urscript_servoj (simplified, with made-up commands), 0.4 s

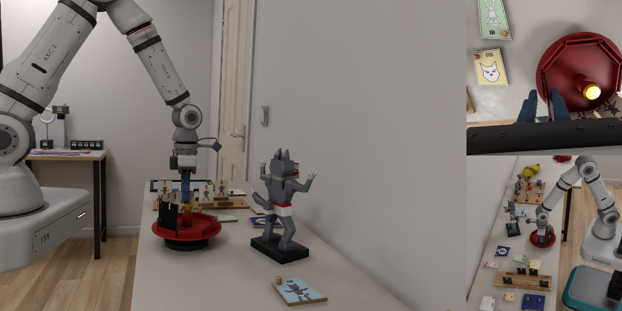R joints -31 23 125 0 32 16, 422 215 109, 0 0 -100, 26 -97 0, 22. Torso joints 505. Camera 579 -691 351, -3 99 -13, 100 3 5
servoj([-0.5348, 0.4069, 2.1799, -0.0003, 0.5505, 0.2749])
rq_move(204)
set_torso([0.505])

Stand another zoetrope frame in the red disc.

servoj([-0.5746, 0.3412, 2.1093, -0.0013, 0.6876, 0.3155])
